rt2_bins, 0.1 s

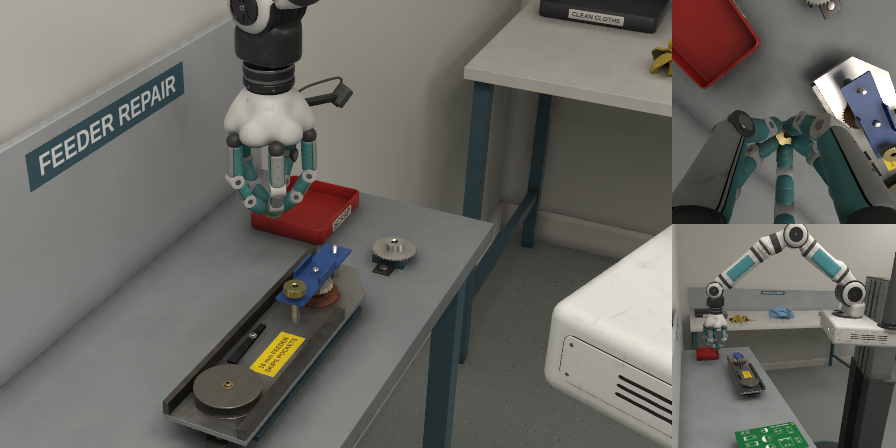R 661 55 110, 0 0 -100, -35 94 0, 16, tips 0 -16 146, 14 -5 147, 10 12 146, -8 13 147, -13 -4 145. Base. Camera -178 808 725, 60 -62 -50, -71 -70 2

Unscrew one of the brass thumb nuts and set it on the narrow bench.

0 140 130 120 128 127 93 253 128 128 128 129 128 128 128 128 128 127 128 128 127 127 127 128 128 128
